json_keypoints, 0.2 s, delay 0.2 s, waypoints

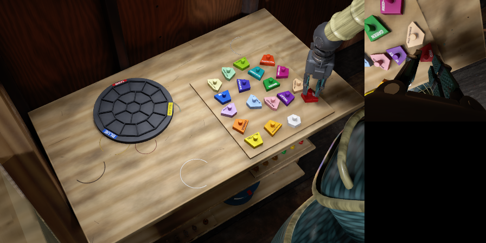R 513 -507 76, 0 0 -100, -80 -60 1, 28. Base. Camera 37 391 1188, 47 -34 -81, -63 -78 -4
{"arm": {"points": [513.2, -506.9, 195.7, 531.8, -493.0, 75.5, 493.3, -521.7, 75.8]}, "base": [0.0, 0.0, 0.000]}

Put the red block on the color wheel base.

{"arm": {"points": [517.4, -511.8, 168.5, 536.1, -497.8, 48.4, 497.7, -526.6, 48.7]}}
